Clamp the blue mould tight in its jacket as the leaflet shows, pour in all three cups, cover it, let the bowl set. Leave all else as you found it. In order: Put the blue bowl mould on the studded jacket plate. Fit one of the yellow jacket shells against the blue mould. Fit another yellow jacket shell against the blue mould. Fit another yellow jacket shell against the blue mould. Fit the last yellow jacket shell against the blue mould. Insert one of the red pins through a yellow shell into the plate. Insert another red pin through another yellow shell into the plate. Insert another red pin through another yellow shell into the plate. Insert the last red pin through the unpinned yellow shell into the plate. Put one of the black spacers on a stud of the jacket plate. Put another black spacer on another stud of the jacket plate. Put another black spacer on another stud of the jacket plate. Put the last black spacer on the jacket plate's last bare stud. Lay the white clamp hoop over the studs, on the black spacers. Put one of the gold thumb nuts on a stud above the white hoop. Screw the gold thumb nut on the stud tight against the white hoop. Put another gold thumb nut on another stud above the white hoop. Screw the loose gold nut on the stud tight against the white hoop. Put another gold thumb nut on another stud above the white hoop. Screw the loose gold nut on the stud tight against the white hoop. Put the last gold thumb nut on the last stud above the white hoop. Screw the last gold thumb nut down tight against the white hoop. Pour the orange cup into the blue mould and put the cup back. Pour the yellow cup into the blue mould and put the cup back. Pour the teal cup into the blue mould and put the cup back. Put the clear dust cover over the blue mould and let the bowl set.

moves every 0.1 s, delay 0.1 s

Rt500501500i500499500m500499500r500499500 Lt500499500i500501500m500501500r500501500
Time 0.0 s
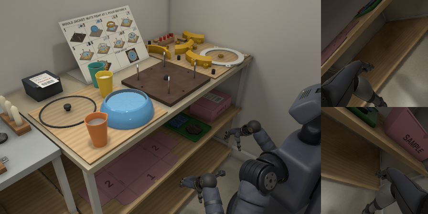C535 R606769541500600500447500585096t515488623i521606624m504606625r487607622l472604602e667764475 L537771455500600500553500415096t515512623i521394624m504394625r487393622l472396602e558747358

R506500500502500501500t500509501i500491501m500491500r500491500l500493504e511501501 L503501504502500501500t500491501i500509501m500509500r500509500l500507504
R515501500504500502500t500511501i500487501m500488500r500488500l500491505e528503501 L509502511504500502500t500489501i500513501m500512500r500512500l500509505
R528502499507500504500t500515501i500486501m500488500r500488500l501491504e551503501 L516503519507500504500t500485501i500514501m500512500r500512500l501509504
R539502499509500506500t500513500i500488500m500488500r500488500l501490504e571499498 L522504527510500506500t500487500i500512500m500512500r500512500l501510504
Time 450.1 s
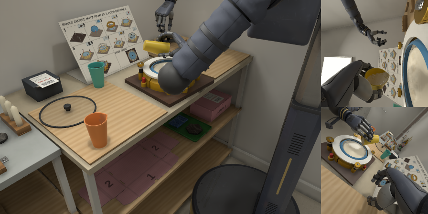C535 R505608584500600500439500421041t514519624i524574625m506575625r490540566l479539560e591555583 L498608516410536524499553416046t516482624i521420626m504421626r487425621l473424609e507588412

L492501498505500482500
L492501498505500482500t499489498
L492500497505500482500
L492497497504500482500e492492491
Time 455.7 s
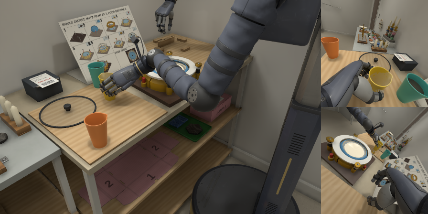C535 R505608584500600500439500421041t514519624i524574625m506575625r490540566l479539560e592555583 L445630481438564545559500580064t516491625i521412626m504413626r487415622l473414610e529602410

Lt499509500i500494500l500491497
hold
hold
hold
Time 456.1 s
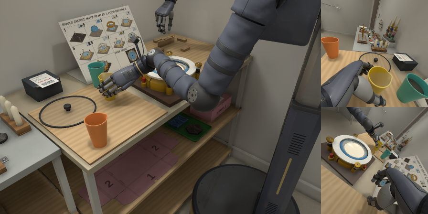C535 R505608584500600500439500421041t514519624i524574625m506575625r490540566l479539560e592555583 L445630481438564545559500580086t515504625i521403626m504403626r487403622l472403606e529602410

hold
hold
L505493496
L510485492
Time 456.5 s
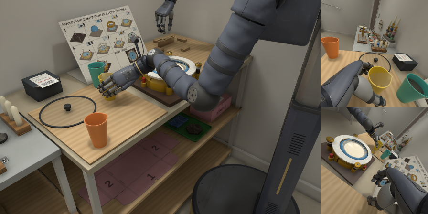C535 R505608584500600500439500421041t514519624i524574625m506575625r490540566l479539560e592555583 L445630481438564545560500580086t515504625i521403626m504403626r487402622l472402606e529602410

L513480490
L514478490
L514473490e502499488
L514470489e500498488
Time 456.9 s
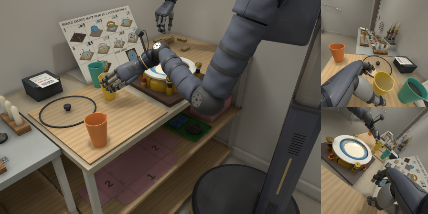C535 R505608584500600500439500421041t514519624i524574625m506575625r490540566l479539560e592555583 L451621476438564545559500580086t515504625i521403626m504403626r487402622l472402606e531603405

L512473491e500499491
L509479493
L505489497
hold
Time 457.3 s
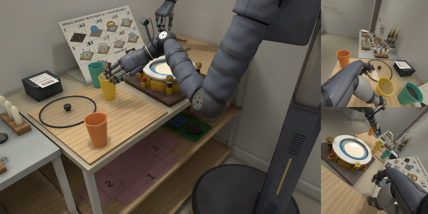C535 R505608584500600500439500421041t514519624i524574625m506575625r490540566l479539560e591555583 L456610473438564546560500580086t515504625i521403626m504403626r487402622l472402606e531602401

L500500500
hold
L499500500500501500500
L496500502500504500500
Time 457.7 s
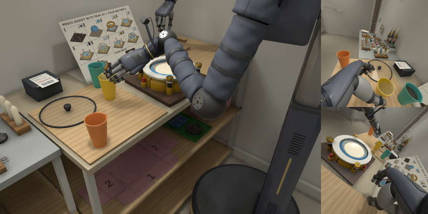C535 R505608584500600500439500421041t514519624i524574625m506575625r490540566l479539560e591555583 L456610473438564546560500580086t515504625i521403626m504403626r487402622l472402606e531602401

L492499504499508499500
L488499507498513499500
L485499509498516500500
L483498510498518500500
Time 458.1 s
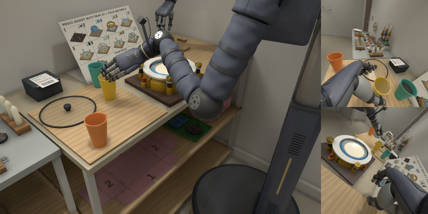C535 R505608584500600500439500421041t514519624i524574625m506575625r490540566l479539560e592555583 L452610476446566553571501571086t515504625i521403626m504403626r487402622l472402606e529600398

L483498510498519499500e478485483
L483498510498519499500e477483484
L483499510497518499500e479483487
L483498510497518500500e479483489
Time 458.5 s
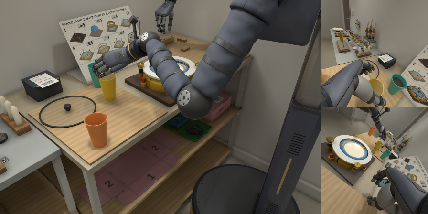C535 R505608584500600500439500421041t514519624i524574625m506575625r490540566l479539560e592555583 L445609481463568563588503548086t515504625i521403626m504403626r487402622l472402606e520595391

L483498511498519500500e478482490
L483499511498519499500e477480492
L482499511498518499500
L482498511497518499500
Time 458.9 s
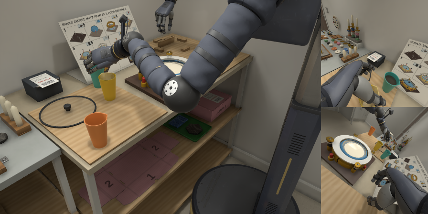C535 R505608584500600500439500421041t514519624i524574625m506575625r490540566l479539560e592555583 L438609486482571568598503522086t515504625i521403626m504403626r487402622l472402606e510587387

L483499511497519499500
L483499511498519500500
L483499512498518500500
L482498512497518499500
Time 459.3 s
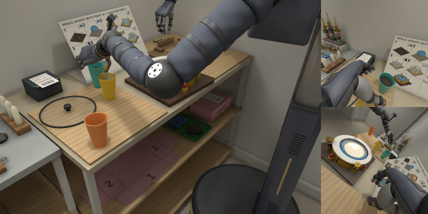C535 R505608584500600500439500421041t514519624i524574625m506575625r490540566l479539560e592555583 L432608491502573568600503494086t515504625i521403626m504403626r487402622l472402606e500577388

L482498512497519499500
L482499511497518499500
L484499511498517499500
L487498510498514500500
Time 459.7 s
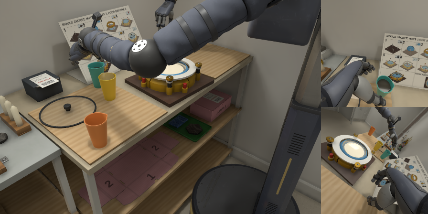C535 R505608584500600500439500421041t514519624i524574625m506575625r490540566l479539560e592555583 L424608496521576562595500467086t515504625i521403626m504403626r487402622l472402606e490566395

L492498508499510501500
L497499504500506500500
L500500500500502500500
hold
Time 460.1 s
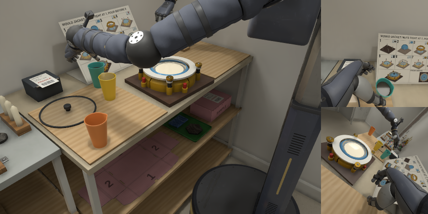C535 R505608584500600500439500421041t514519624i524574625m506575625r490540566l479539560e592555583 L421608498529576558589500455086t515504625i521403626m504403626r487402622l472402606e487564405

L500500500
hold
hold
hold
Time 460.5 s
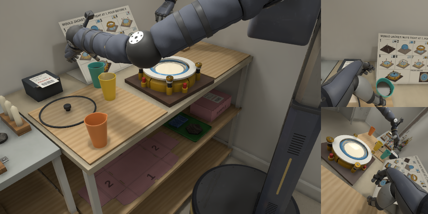C535 R505608584500600500439500421041t514519624i524574625m506575625r490540566l479539560e591555583 L421608498529577558589500455086t515504625i521403626m504403626r487402622l472402606e487564405

hold
L502510503
L504521507
L506529511e504509514
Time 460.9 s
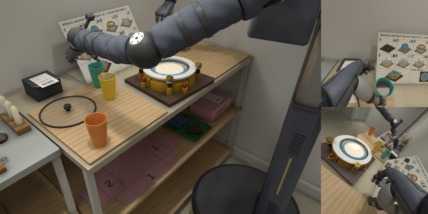C535 R505608584500600500439500421041t514519624i524574625m506575625r490540566l479539560e591555583 L422611499529577557589500455086t515504625i521403626m504403626r487402622l472402606e488565406

L506531513
L507530513
L507526513t500498500i500503500m500504500r500504500
L506522512t500497500i500504500m500505500
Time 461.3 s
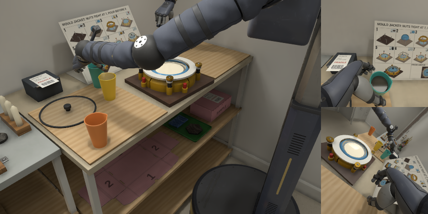C535 R505608584500600500439500421041t514519624i524574625m506575625r490540566l479539560e591555583 L425623505529577558589500455086t515504625i521403626m504403626r487403622l472402606e490569413

L505518510r500505500
L503510506t500497500i500503500m500505500r500505500
Li500503500m500505500r500505500
Lt500498500i500503500m500505500r500505500
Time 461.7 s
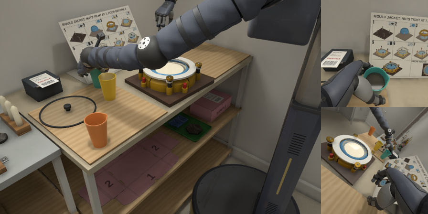C535 R505608584500600500439500421041t514519624i524574625m506575625r490540566l479539560e592555583 L427630508529577558589500455076t515500625i521408626m504409625r487409622l472402606e492572419

Lt500498500i500503500m500505500r500505500l500497498
Li500503500m500505500r500505500
Lt500498500i500503500m500505500r500505500l500496498
Li500503500m500505500r500505500
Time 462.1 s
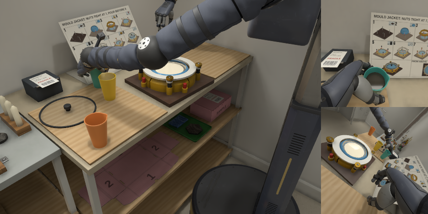C535 R505608584500600500439500421041t514519624i524574625m506575625r490540566l479539560e591555583 L427630508529577558590500455069t515497625i521412626m504415626r487415622l472400604e492572419

Lt500498500i500503500m500500499r500505500
Li500503500m500499500r500505500l500498499
Lt500498500i500504500m500499500r500505500
Lt500498499r500505500
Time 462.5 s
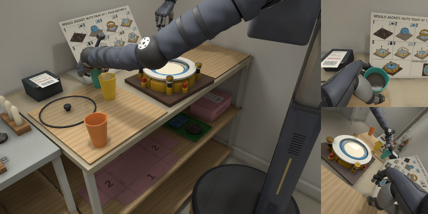C535 R505608584500600500439500421041t514519624i524574625m506575625r490540566l479539560e591555583 L426630508529577558590500455065t515495625i521415626m504416625r487421622l472396603e492572419

Li500504500r500505500
Lt500497500i500499500r500500499
Lt500495500r500499500
Li500501500m500501500r500497500
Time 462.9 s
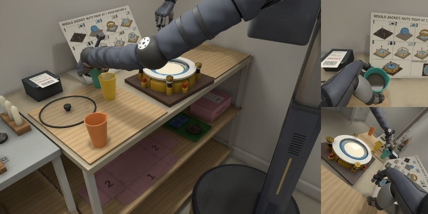C535 R505608584500600500439500421041t514519624i524574625m506575625r490540566l479539560e591555583 L426630508529577558590500455062t516494624i521417626m504416625r487424621l472396602e492572419

Lt500490500i500506500m500503500
L499499500t500485499i500509499m500504499r501500500
L499494500t500485499m500504499r500501500
L499488500t501485499i500509499m500505499r500502500
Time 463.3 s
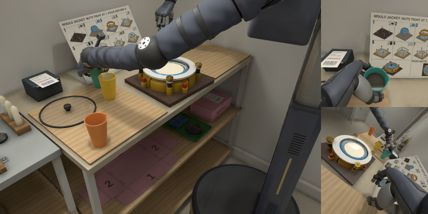C535 R505608584500600500439500421041t514519624i524574625m506575625r490540566l479539560e591555583 L427630508529577557590500455058t515490624i521418626m504417625r488422622l472396602e492572419

L500483500t502485498i500510499m500506499
L501484500r500502500
L500488499r500502500
L500494500
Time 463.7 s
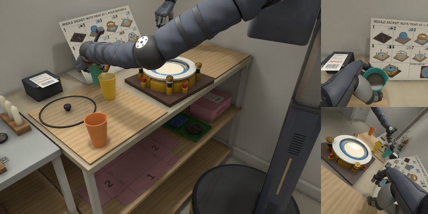C535 R505608584500600500439500421041t514519624i524574625m506575625r490540566l479539560e591555583 L426624508529577557590500455054t514488624i521419625m504418625r488423622l472396602e491570416

Lt503487499i500510499r500503499
hold
L501497500
L502491500
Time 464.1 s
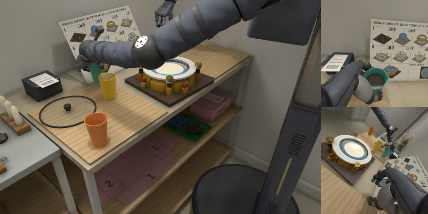C535 R505608584500600500439500421041t514519624i524574625m506575625r490540566l479539560e591555583 L426623508529577557590500455052t515487624i521420625m504419625r488425621l472396602e491570416

L503483500
L510477501500504502500e494491485
L521475503499508503500t502487499i499510499m500505500
L533476506498512504500
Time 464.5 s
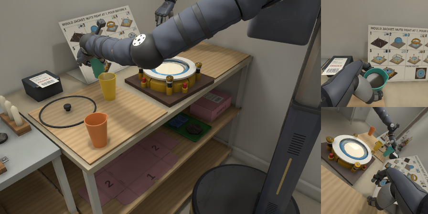C535 R505608584500600500439500421041t514519624i524574625m506575625r490540566l479539560e591555583 L430616509529577556588501452050t515486624i521420625m504420625r488426621l472396602e489568412

L542477508498515506500
L546478509498517506500
L547479510497517506500
L547479510497518506500
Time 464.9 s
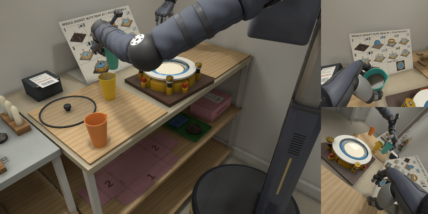C535 R505608584500600500439500421041t514519624i524574625m506575625r490540566l479539560e591555583 L448607512534582546574506434049t516485624i520421625m504421625r488426621l472396602e488566404

L547479509498518506500
L547478510498517506500e495491499
L548479510498517506500e494490502
L547479509497517506500
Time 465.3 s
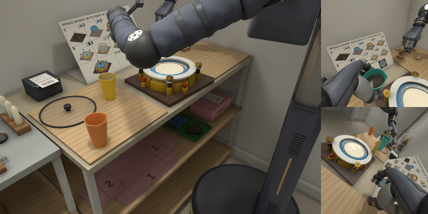C535 R505608584500600500439500421041t514519624i524574625m506575625r490540566l479539560e591555583 L469599516536587534554510416048t516485624i520422625m504422625r488426621l472396602e487563402

L545482509497517506500
L536490508498514505500
L527501505499510504500
L515509503500505502500t500488498i501508499
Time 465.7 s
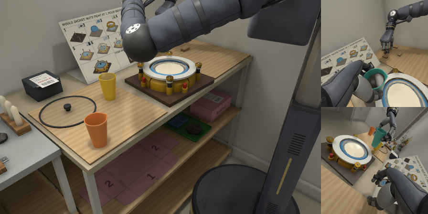C535 R505608584500600500439500421041t514519624i524574625m506575625r490540566l479539560e591555583 L486594519535591522533510406048t516485624i520422625m504422625r488426621l472396602e485560405

L506513501
L501509500
hold
hold
